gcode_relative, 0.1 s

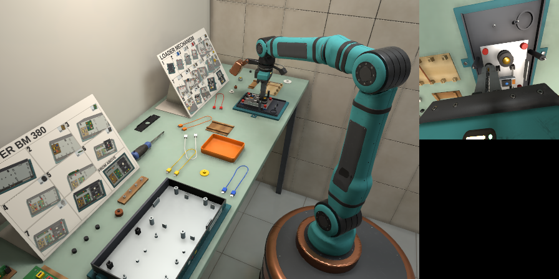R 614 -106 901, 0 0 -100, -52 85 0, 5. Base. Camera -303 898 1613, 64 -49 -59, -60 -80 0

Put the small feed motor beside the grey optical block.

G91 G1 X0.0 Y0.0 Z0.0 A0.0 B0.0 C0.0 S19.6
